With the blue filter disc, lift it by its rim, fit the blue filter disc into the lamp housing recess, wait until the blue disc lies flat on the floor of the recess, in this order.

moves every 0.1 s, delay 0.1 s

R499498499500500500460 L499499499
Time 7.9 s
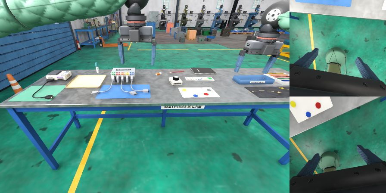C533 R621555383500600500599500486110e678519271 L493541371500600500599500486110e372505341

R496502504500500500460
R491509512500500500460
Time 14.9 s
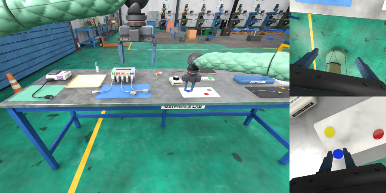C533 R576606437501600506599500486031e639532325 L493541370500600500599500486110e372505341

R485454526505500499500e470487518
R480468536505500499500e460493524
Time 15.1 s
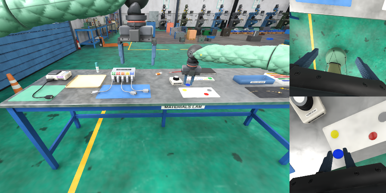C533 R573596443501600509599500486031e635528328 L493541370500600500599500486110e372505341

R476478543505500499500
R474488546505500499500
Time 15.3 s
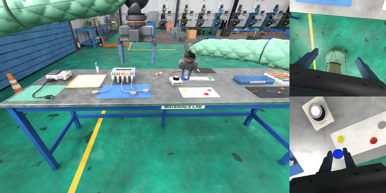C533 R568591452502599512599500486031e627527333 L493541370500600500599500486110e372505341

R474494547505500499500
R473499548506500499500
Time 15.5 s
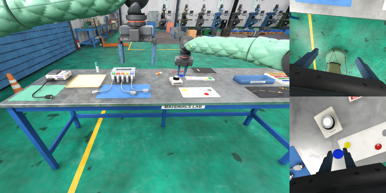C533 R563590462502599515599500486031e616528338 L493541370500600500599500486110e372505340

R475502546506500499500
R477503542506500499500
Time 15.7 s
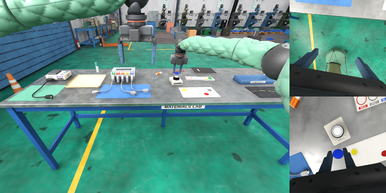C533 R557590471503598518599500486031e605531343 L493541370500600500599500486110e372505340

R480505536505500499500
R486506526504500500500
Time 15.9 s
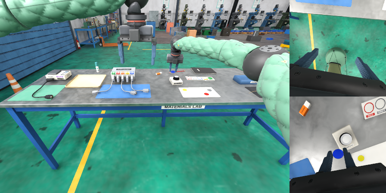C533 R553592480503598521599500486031e595534347 L493541370500600500599500486110e372505340

R491506517
R497504508
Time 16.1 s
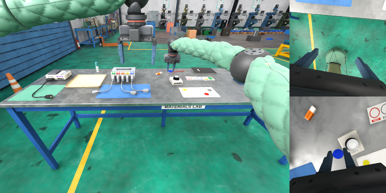C533 R551593484503597522599500486031e589537349 L493541370500600500599500486110e373505340

hold
hold
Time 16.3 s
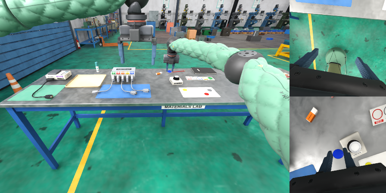C533 R550594485503597523599500486031e587537350 L493541370500600500599500486110e373505340

hold
R508499498
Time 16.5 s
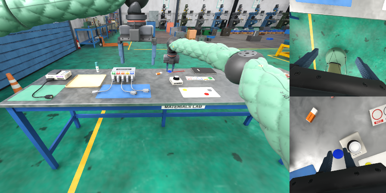C533 R550594485503597523599500486031e587537350 L493541370500600500599500486110e373505340

R516500497499500500500
R527501496498500500500
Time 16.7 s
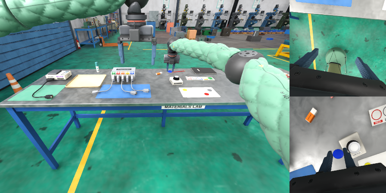C533 R553594485503597522599500486031e589538349 L493541370500600500599500486110e373505340

R532502495
R530502496499500500500
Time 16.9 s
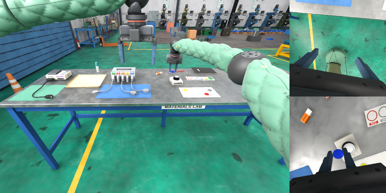C533 R560595484503598521599500486031e592538349 L493541370500600500599500486110e373505340

R522501496499500500500
R511499497
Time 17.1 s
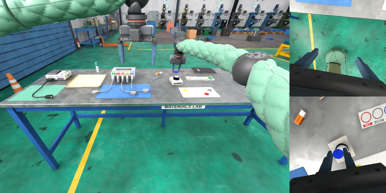C533 R564595484503598520599500486031e594539348 L493541370500600500599500486110e372505340

R504498497499500500500
hold
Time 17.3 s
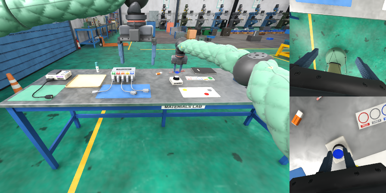C533 R565595484503598520599500486031e594539348 L493541370500600500599500486110e372505340

hold
R501505497
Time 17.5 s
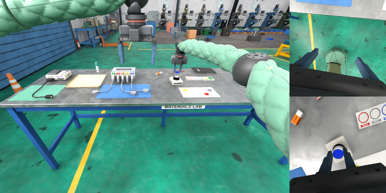C533 R565595484503598519599500486031e594539348 L493541370500600500599500486110e373505340

R501511497
R501514497
